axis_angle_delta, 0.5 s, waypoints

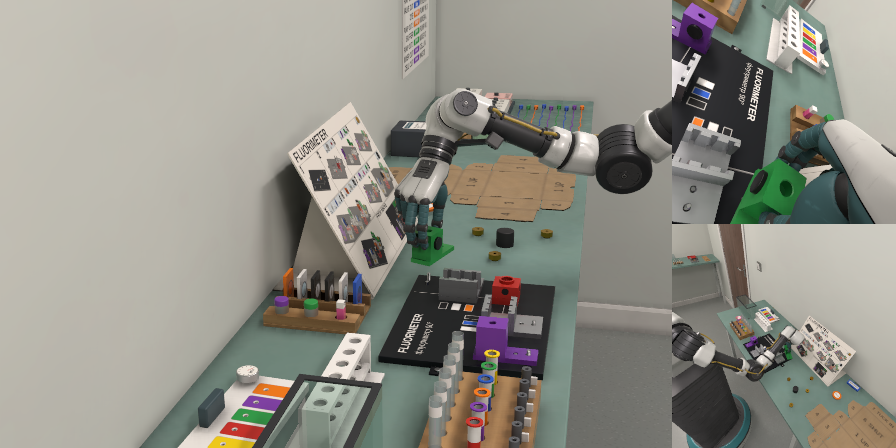R 539 -330 91, 0 0 -100, 62 79 0, 38, tips 16 19 124, 24 72 125, 7 72 125, -10 43 56, -22 42 51. Base. Camera 793 1193 670, -6 -94 -34, -100 7 -3

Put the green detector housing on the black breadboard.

position: 1.3 3.9 -1.6; rotation: 0.00 0.00 1.00 18.1; gripper: 2.3; thumb: 0.3 2.9 -0.8; index: -0.2 -1.4 -0.4; middle: -0.1 -1.4 -0.5; ring: 0.0 0.0 0.0; little: 0.0 0.0 0.0
base: 0.0 -0.1 0.0
